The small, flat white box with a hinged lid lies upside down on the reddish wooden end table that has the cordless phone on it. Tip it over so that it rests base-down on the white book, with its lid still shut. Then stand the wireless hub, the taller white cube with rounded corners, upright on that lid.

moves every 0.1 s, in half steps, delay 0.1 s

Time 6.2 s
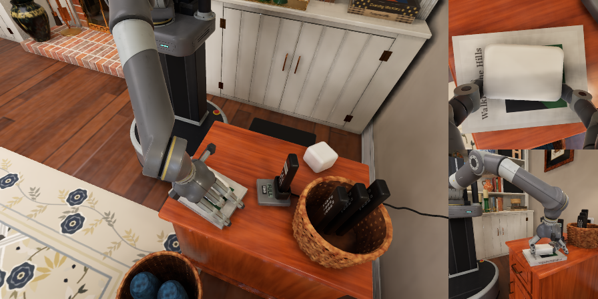C550 R491654341524593528576500435097t500438676i530612667m500558678r470614666e447544404

R500484500
R499474499i500499500
R497468497
R494464494499500501500
R490464490494500506500
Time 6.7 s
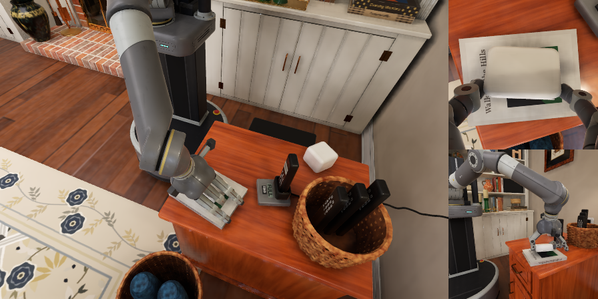C550 R490647340524593528576500435097t500438676i530609668m500558678r470610668e446539405

R489468489486500511500
R489472486477500519500
R489478489473500524500
R490486490473500524500
R492492491471500525500
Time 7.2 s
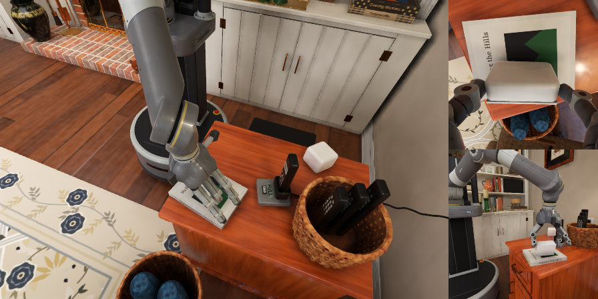C550 R487641336507599508575500434097t500438676i530609668m500558678r470610668e452525412

R496496493473498526500
R499500499473498526500
R501504501471500525500
R506506506471500525500
R510508510471500525500
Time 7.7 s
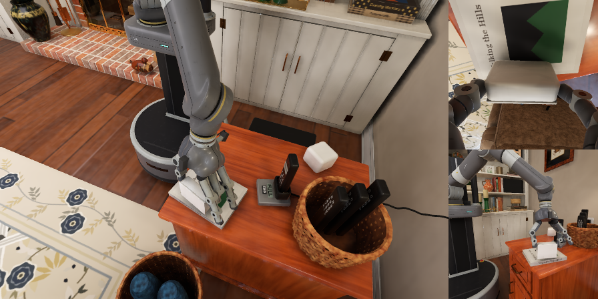C550 R486641335484597481576500434097t500438676i530609668m500558678r470610668e467516422

R514508517470500526500
R519508523470500526500e607506561
R522508526474498525500e607518564
R524510527476498524500e601528564
R524510527481500518500
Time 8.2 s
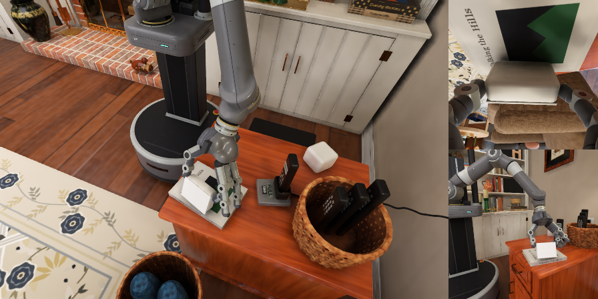C550 R490643340465585460576500435096t500438676i530609668m500557678r470610668e488517434

R522510526
R521512524501500501500
R521514524507500496500
R519520523513500490500
R514524517521500482500
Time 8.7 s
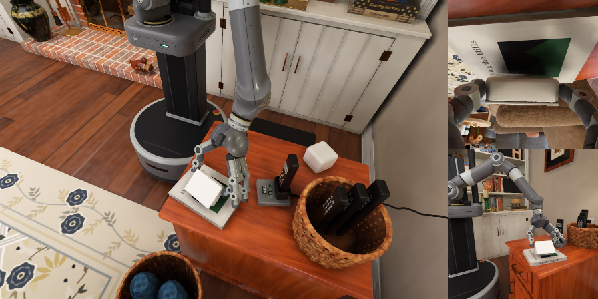C550 R496647347463583458576500435096t500438676i530609668m500557678r470610668e498520442

R508522511527500476500
R504520507529500475500
R504518504529500475500
R503514500529500475500
R499510499522500479500
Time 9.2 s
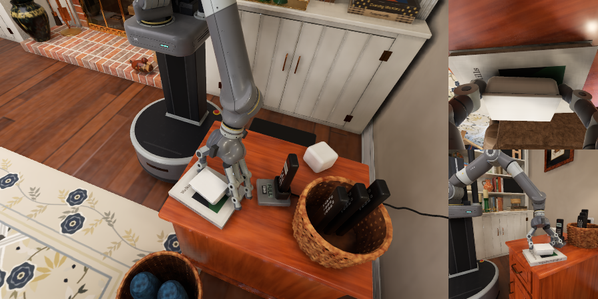C550 R499653350484597483576501435096t500438676i530609668m500557678r470610668e477518426

R499508499
hold
R501502501501500499500
hold
hold
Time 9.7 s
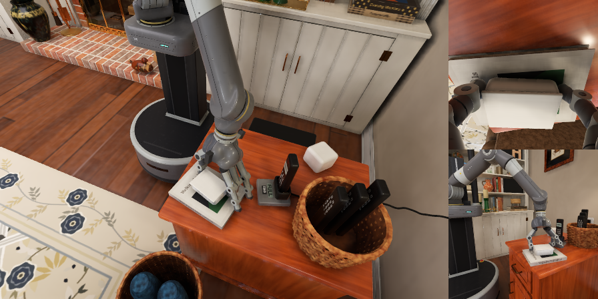C550 R499654350488598487576500435097t500438676i530609668m500557678r470610668e473519423

Rt500502500m500496500r500499500
Rt500501500m500499500
Rt500499500m500501500r500501500
R499502501t500498500m500502500
Rt500496500m500503500
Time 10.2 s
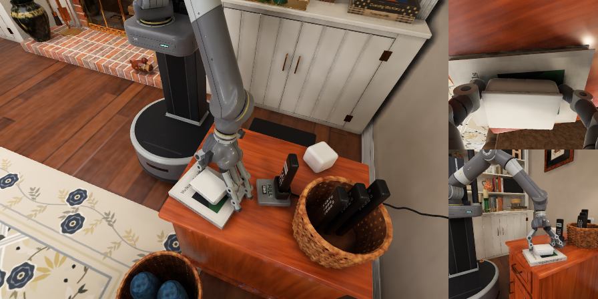C550 R499654350488598487576500435099t500437676i530609668m500559678r470611668e473519423

Rt500495500i500501499m500505500r500500499
Ri500508495m500507500r500506495
Ri500510493m500505500r500509493
Rt500499500i500510493m500502500r500511492
Ri500508494r500508494
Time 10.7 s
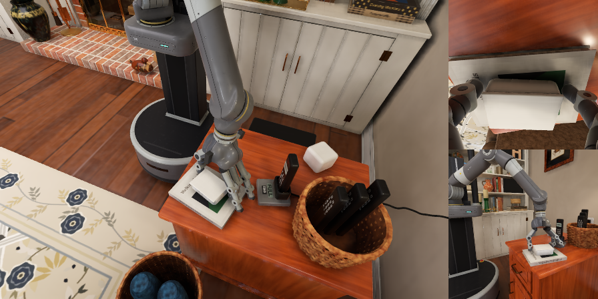C550 R499655350488598487576500435110t500432676i530618662m500565678r470619662e473519423

R501496501t500497500i500506495m500503500r500505496
R504478510r500502498
R510458524500498500500
R519450548500490500500i500501499
R530454571500480500500r500501499
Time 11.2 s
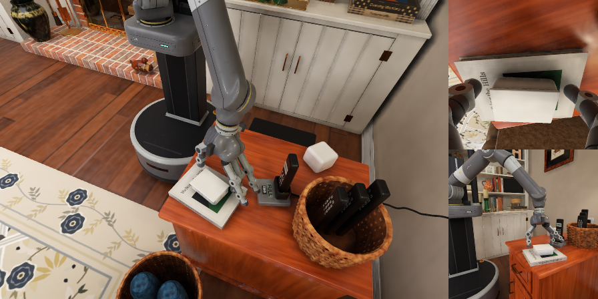C550 R501647356489598486578500437115t500430676i530624657m500568678r470624658e472511428

R538460580500474500500
R546468578501472501500t500505500m500495500
R555476577501470501500
R561480574501470501500
R567482569501472501500t500501500m500497500r500499500
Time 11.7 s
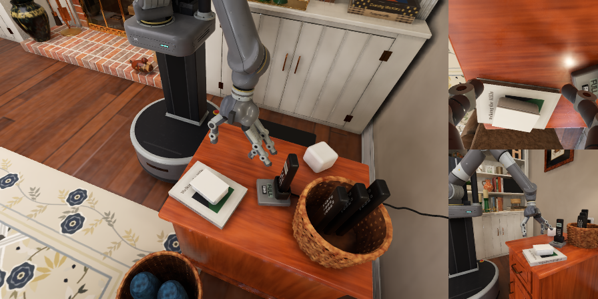C550 R513639376493598484591500459107t500434676i530624657m500564678r470624657e474501439

R573486560500472500500t500505501i500495504m500490501r500495504
R580490554501470499500t500499500i500501500m500498500r500501500
R587490544501470499500t500506500i500498502m500491500r500498502
R591492531501472501500t500500499i500502498m500504499r500503498
R594494520500472500500
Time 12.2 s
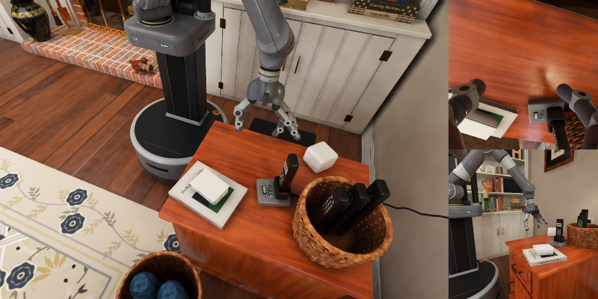C550 R538635391498598483599500489096t500437676i530623659m500556678r470623658e481500446

R596496510501470499500i500502498
R593498499500470500500t500499500m500503500
R596500487499470499500
R596500479500470497500
R591500470501470499500
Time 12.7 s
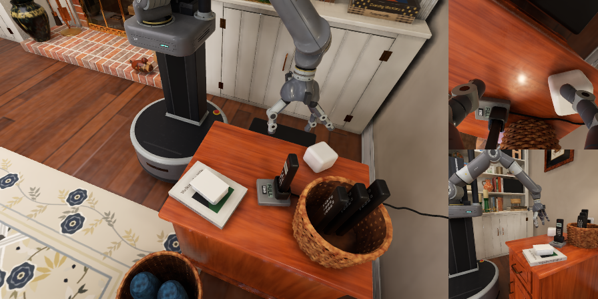C550 R563635391502599483599501516104t500435676i530624657m500562678r470625657e489509443

R588502462499472499500
R584504457499472499500
R574506456499474499500
R553506463499480499500
R530506476500488497500
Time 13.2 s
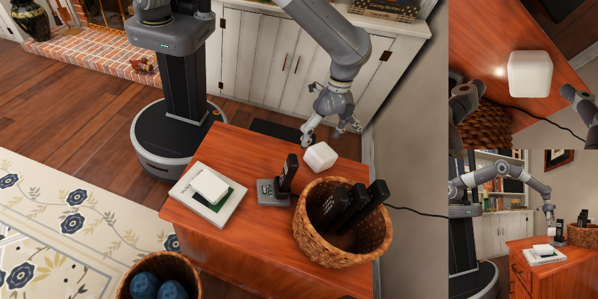C550 R587636379506599485591501542104t500435676i530624657m500562678r470625657e502534436

R514502489499494496500
hold
hold
hold
R501522501t500505500m500495500
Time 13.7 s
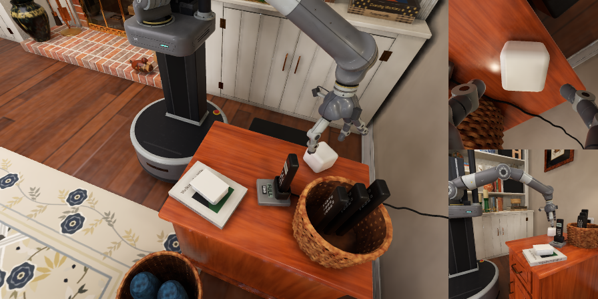C550 R589637378508599485589500545104t500435676i530624657m500562678r470625657e503536436

R504544501i500499501m500494500r500499501
R503556500i500501500m500497500r500499500
R500554500t500503500i500499501m500496500r500499501
R500540500t500507500i500494505m500489500r500497502
R500524500t500502500i500500501m500497500r500503497
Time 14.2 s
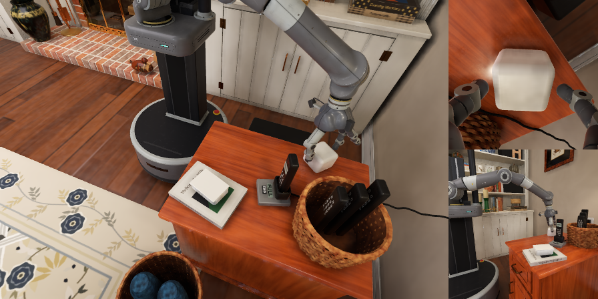C550 R589650378508599485589500545090t500441676i530623659m500554678r470622660e505543434

R499512501t500502500i500502498r500503497
R499504501
Rt500501500m500501500
Rt500504500m500496500
Rt500505500m500495500
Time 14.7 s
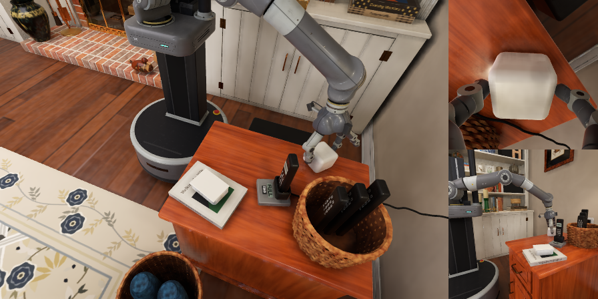C550 R589651378508598485589500545088t500443676i530624657m500554678r470624657e505544434

Rt500505500m500495500
Rt500505500m500495500
Rt500499500m500495500
Rt500501500m500499500
Rt500506499i500498502m500492499r500498502
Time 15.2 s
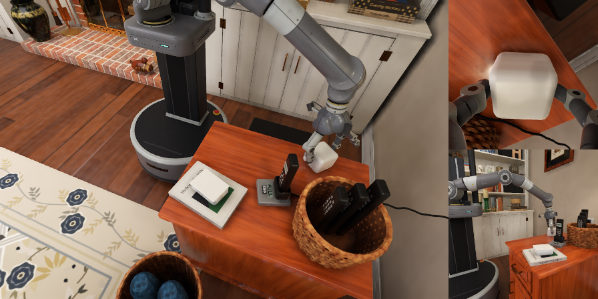C550 R589651378508598485589500545078t500447676i530625657m500548678r470624657e505544434

Rt500512499i500495505m500484498r500493506
Rt500515498i500493506m500478496
Ri500492506r500492506
Rt500516498i500492506m500477496r500492506
Ri500492506r500492506
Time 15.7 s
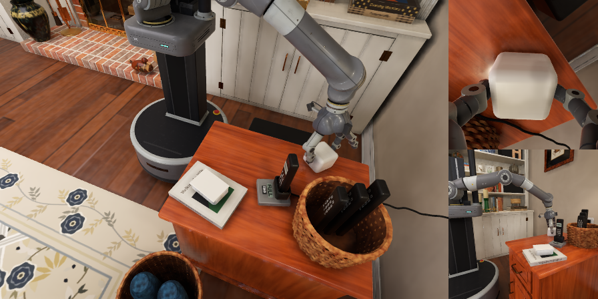C550 R589651378508598485589500545074t500449675i530615664m500546678r470615665e505544434

Ri500492505r500492505
Ri500492505r500492505
Ri500492505r500492505
Ri500492505r500492505
R500496500i500492504r500493504
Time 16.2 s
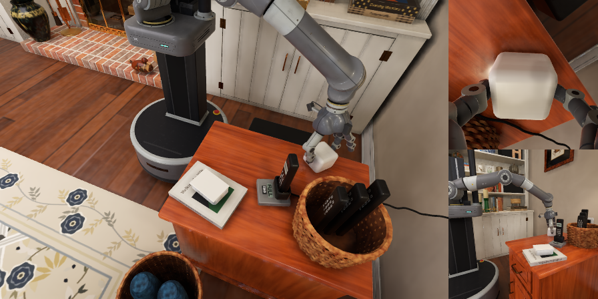C550 R589651378508598485589500545074t500449675i530603673m500546678r470602673e505544434

hold
Ri500496502
Ri500496501
hold
R497490500
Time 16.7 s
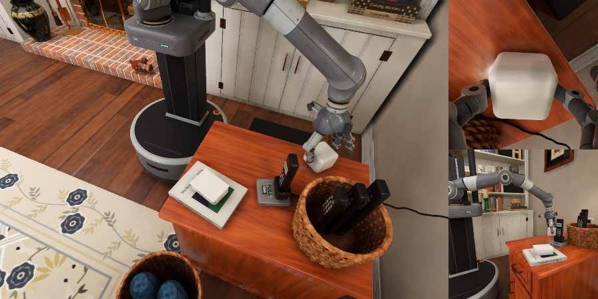C550 R589651378508598485589500545074t500449675i530595676m500546678r470598675e505544434

R493474501
R476458498500498500500
R449444496500494500500
R425444492500490500500
R411452489501488501500
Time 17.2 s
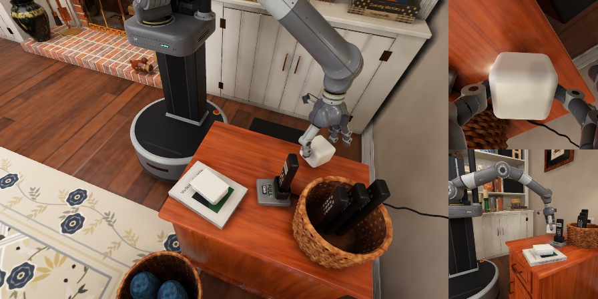C550 R581641377509598484588500548074t500449675i530594676m500547678r470598675e500534434

R403464486501488501500
R398472482501488501500
R397476477501488501500
R399480473501488501500
R400484472501488501500
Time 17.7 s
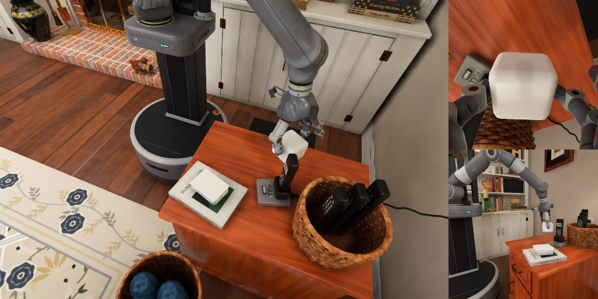C550 R551632371510598486581500559074t500449675i530594676m500547678r470598675e475512430

R400486469501490501500
R400488466500490500500
R400490463500488500500
R403492460501488501500
R406494458501488501500
